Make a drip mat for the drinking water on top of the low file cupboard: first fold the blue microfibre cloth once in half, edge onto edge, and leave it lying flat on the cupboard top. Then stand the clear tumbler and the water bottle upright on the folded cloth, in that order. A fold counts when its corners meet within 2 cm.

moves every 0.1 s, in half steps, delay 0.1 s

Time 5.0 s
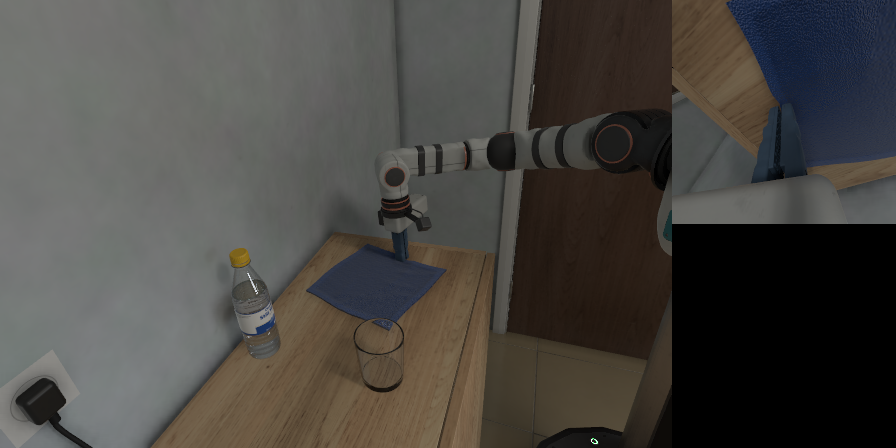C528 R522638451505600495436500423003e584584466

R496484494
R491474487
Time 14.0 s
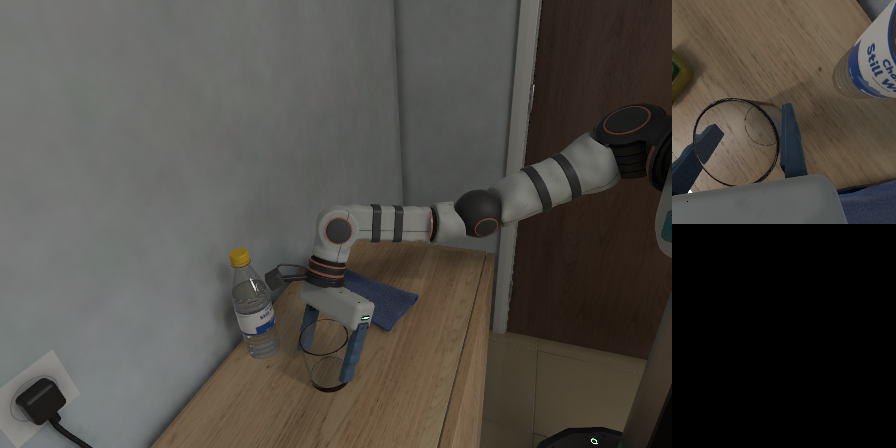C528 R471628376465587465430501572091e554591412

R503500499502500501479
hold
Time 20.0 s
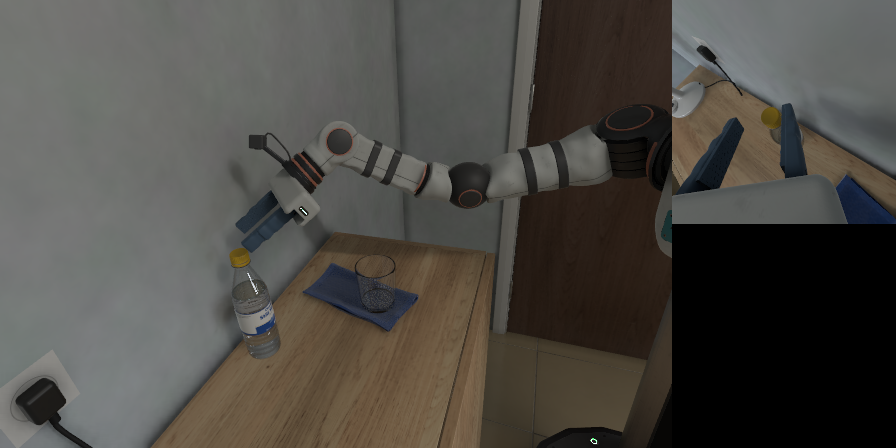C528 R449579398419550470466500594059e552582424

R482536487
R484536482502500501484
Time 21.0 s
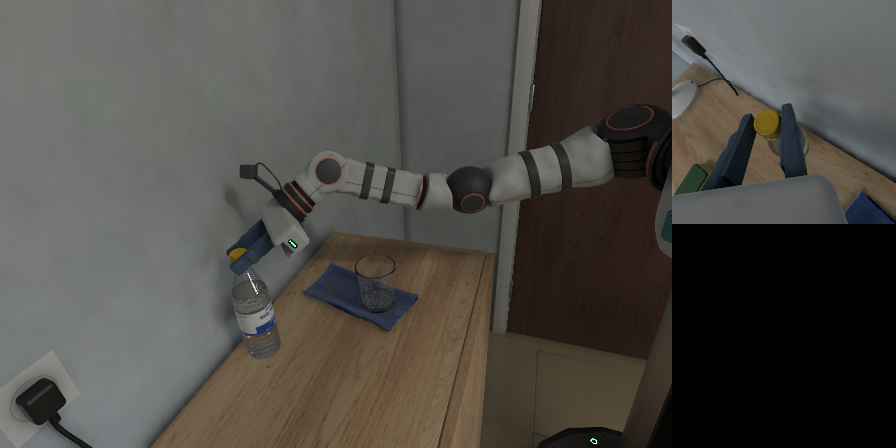C528 R444589393419550470466500594031e552582420

hold
R503496499
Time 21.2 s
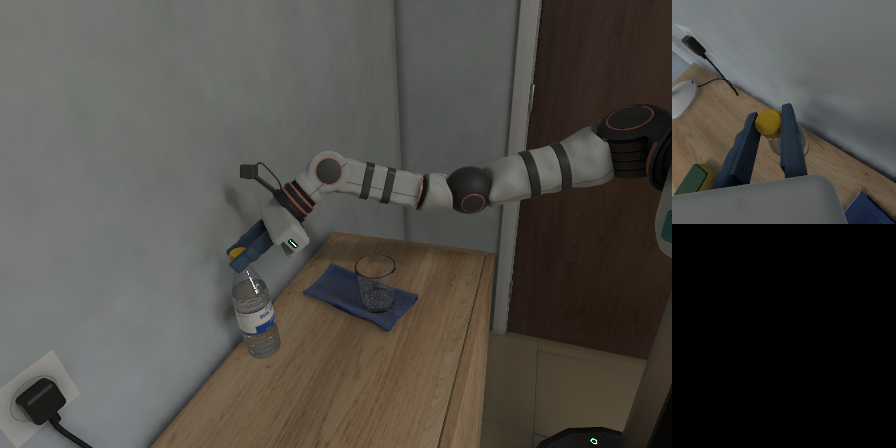C528 R444589393419550470466500594031e552582420

R503482499
R503464497
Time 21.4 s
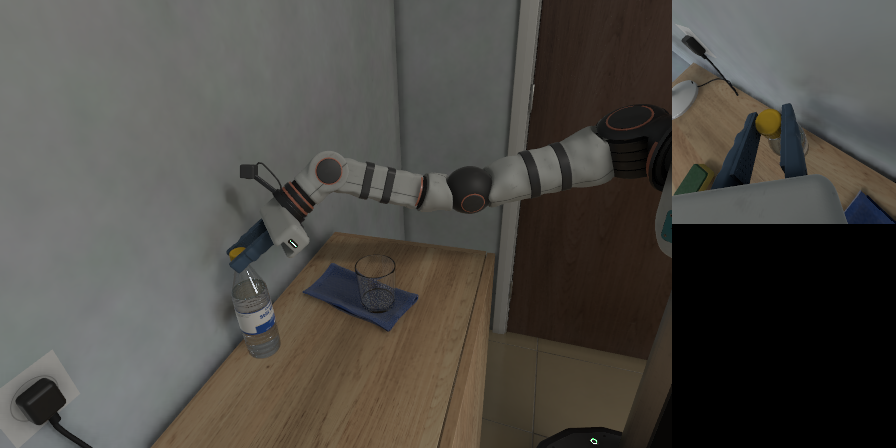C528 R444589393419550470466500594031e551582420

R504454495
R508458497
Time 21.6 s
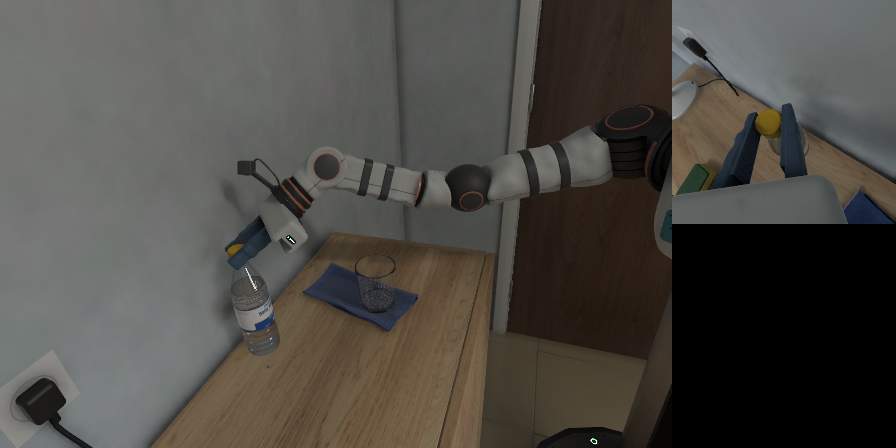C528 R444586393419550470466500594031e551580419

R507474499
hold
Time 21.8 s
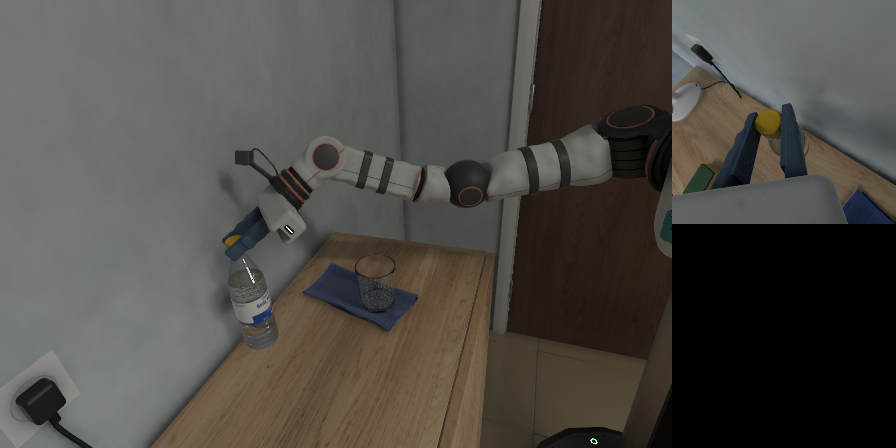C528 R444581393419550470466500594031e550578419

R503496499
hold
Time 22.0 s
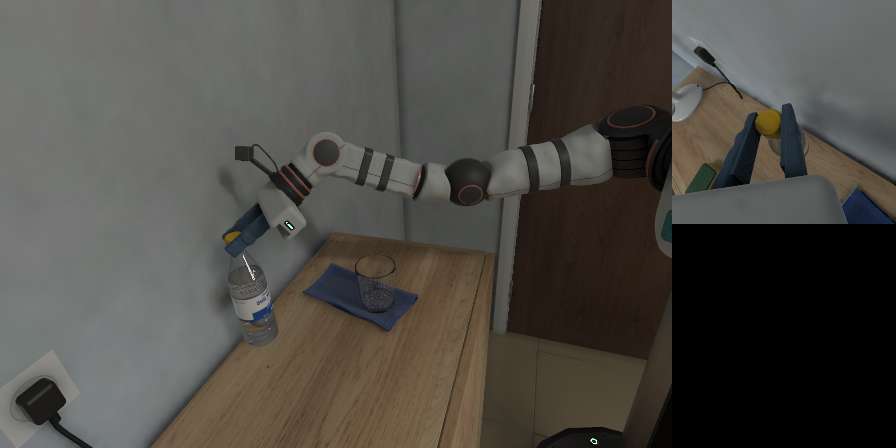C528 R444581393419550470466500594031e550578419

hold
R520494514500494500500
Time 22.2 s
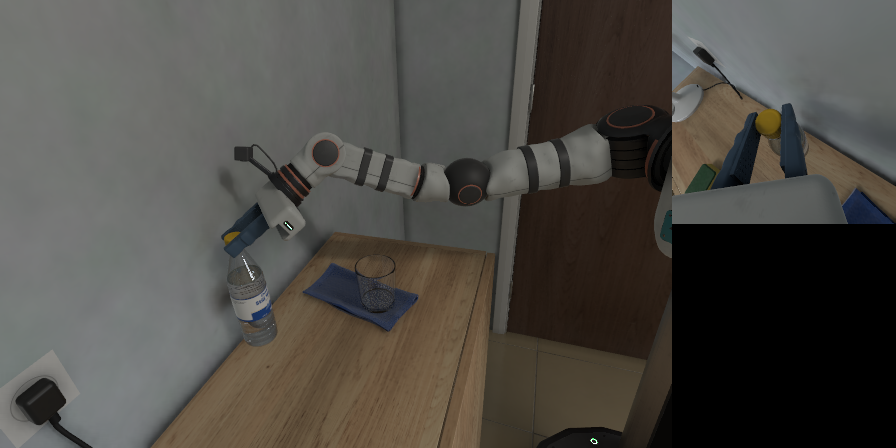C528 R444581393419550470466500594031e550578419

R538494533500488500500
R553496553499484502500
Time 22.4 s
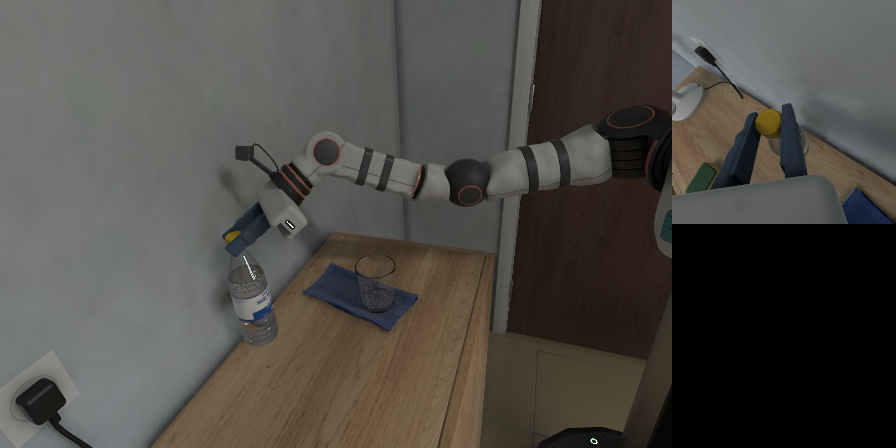C528 R445581394419550469464500593031e551579421

R563496564497482501500
R571496570500478500500
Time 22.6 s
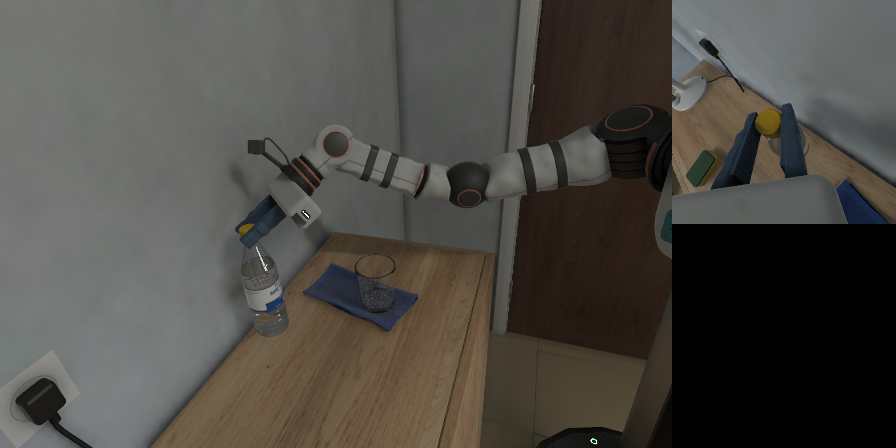C528 R452581402422550462457500590031e555585431

R575496572500476500500
R576496573500476500500
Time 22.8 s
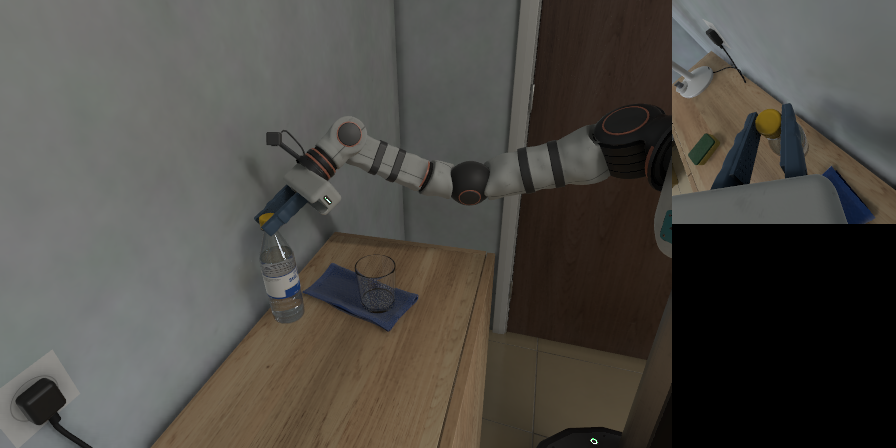C528 R460581410425549456449500586031e560586441

R576496575500476500500
R573498571501476498500
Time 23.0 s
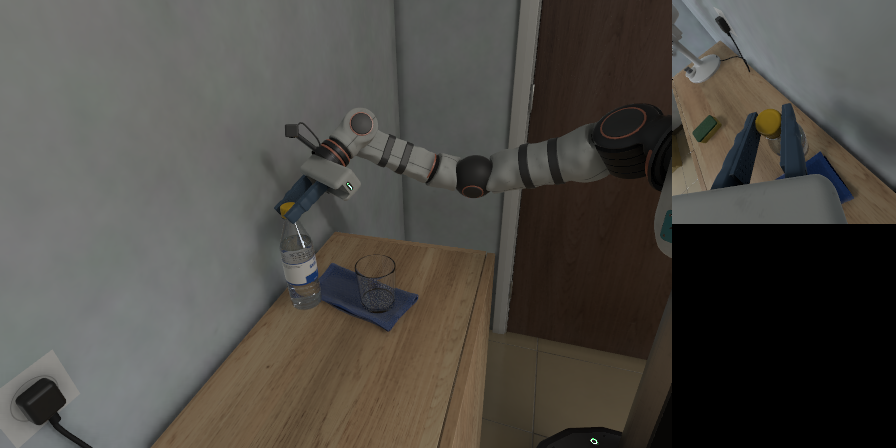C528 R468581418430549449441500581031e566586450

R565502563502478501500
R546516543500486500500
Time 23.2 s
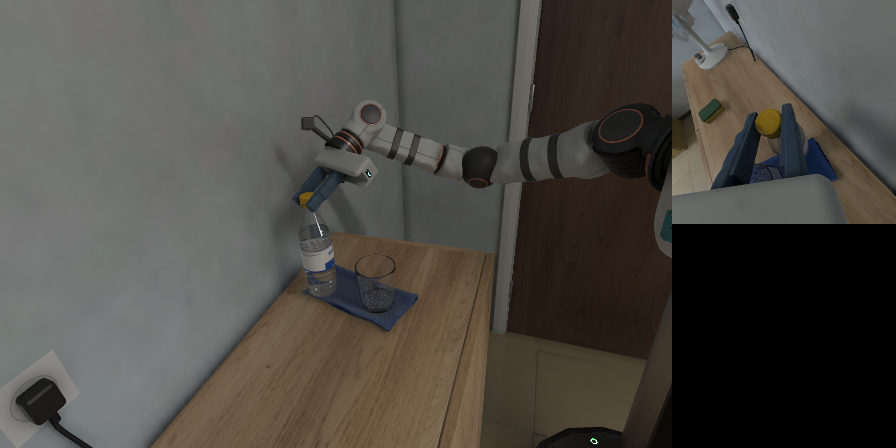C528 R475581426435550443434500575031e571584457

R525528523500494500500
R510528507
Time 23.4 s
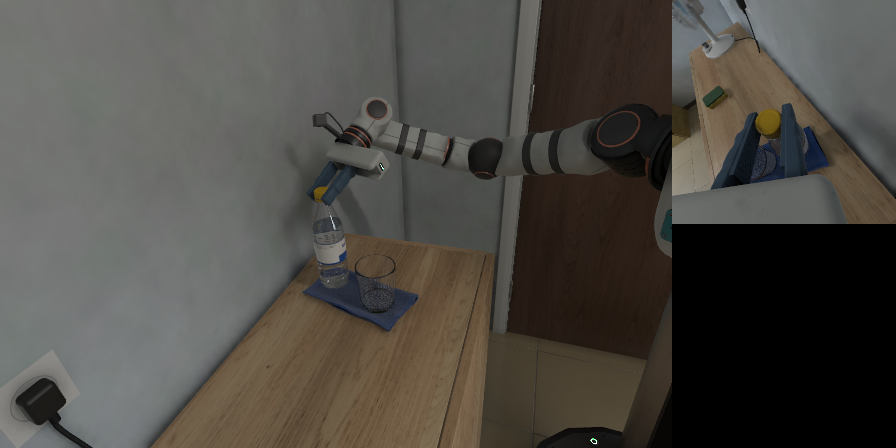C528 R479582429437550440431500572031e573583459

R504520500
hold
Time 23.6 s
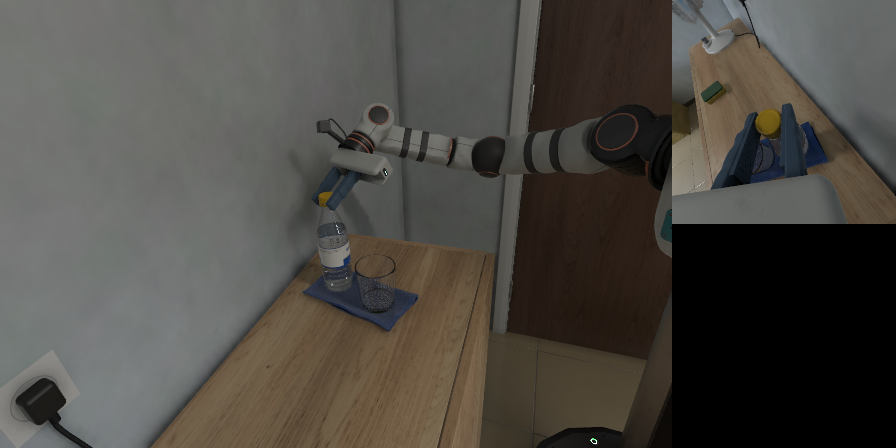C528 R480587430438550440430500572031e576584460

hold
R504500500
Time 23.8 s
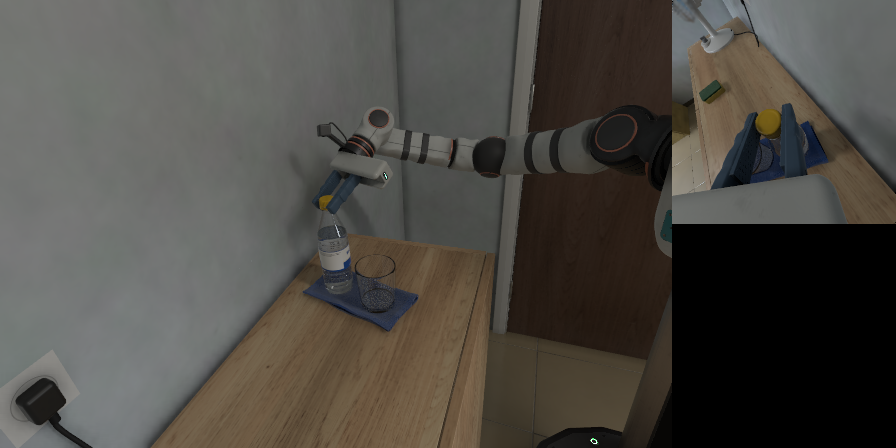C528 R480587430437550440430500572031e576584460

hold
hold
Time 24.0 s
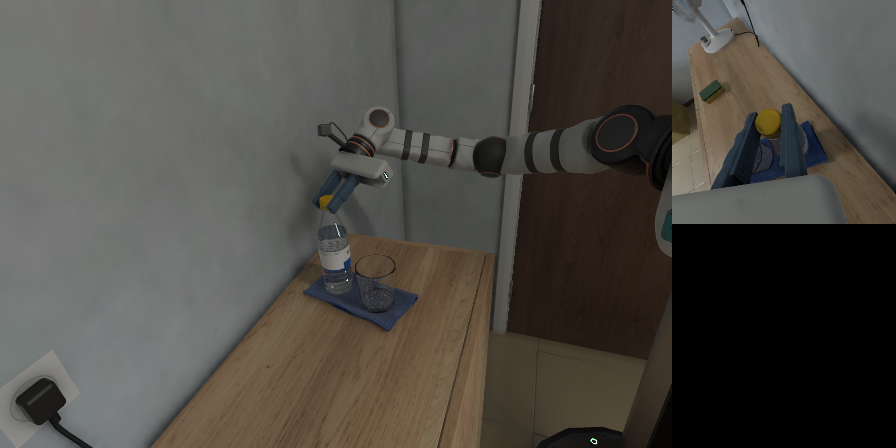C528 R480587430437549440431500572031e576584461

R503500497501500498528
hold
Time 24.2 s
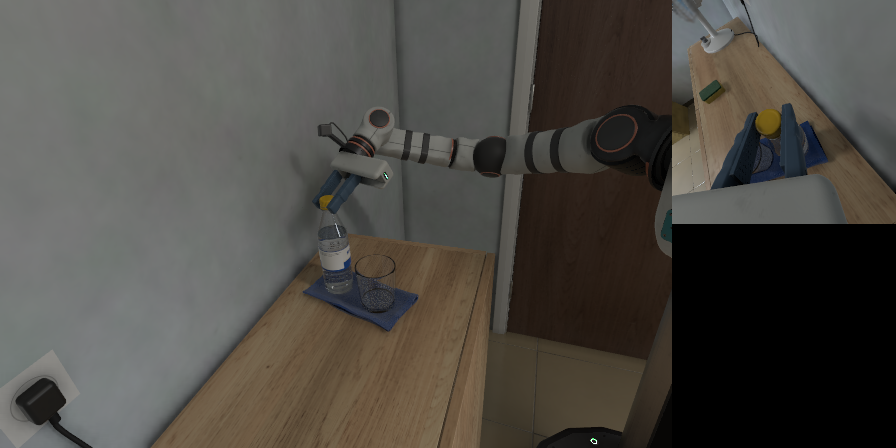C528 R480587430437549440431500572031e576584461

hold
hold
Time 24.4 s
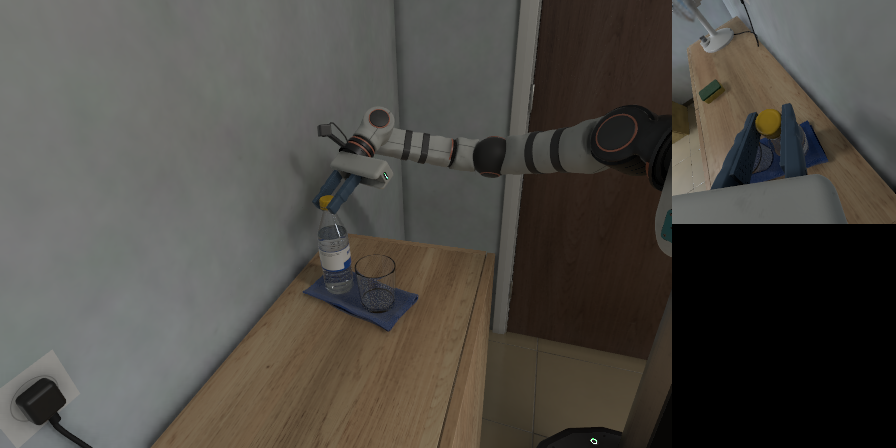C528 R480587430438550440431500572033e576584461

hold
hold
